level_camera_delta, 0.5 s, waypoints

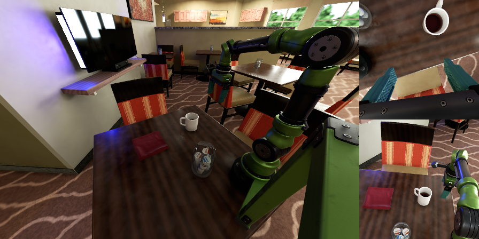R 193 286 590, -7 100 3, -36 -5 93, 94. Camera 1385, 0 61 80, 100 0 0

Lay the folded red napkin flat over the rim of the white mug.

R357583432464491547448
